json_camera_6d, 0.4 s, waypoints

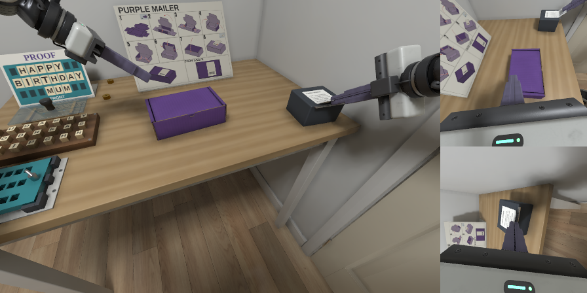R 322 -128 485, -19 -5 98, 16 98 8, 0. L -204 -191 480, 58 23 78, 57 57 -59, 0. Base. Head 4 44. Camera 344, 0 -72 -70
{"right": {"position": [0.322, -0.128, 0.485], "rotation": [0.968, -0.173, 0.181, 0.160, 0.984, 0.083], "gripper": 0.000}, "left": {"position": [-0.204, -0.191, 0.480], "rotation": [0.579, -0.790, -0.199, 0.572, 0.568, -0.591], "gripper": 0.000}, "base": [0.000, 0.000, 0.000], "head": [0.068, 0.769]}

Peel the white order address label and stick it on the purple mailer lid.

{"right": {"position": [0.319, -0.163, 0.466], "rotation": [0.968, -0.173, 0.181, 0.160, 0.983, 0.084], "gripper": 0.000}, "left": {"position": [-0.204, -0.191, 0.480], "rotation": [0.579, -0.790, -0.199, 0.572, 0.568, -0.591], "gripper": 0.000}, "base": [0.000, 0.000, 0.000], "head": [0.070, 0.769]}
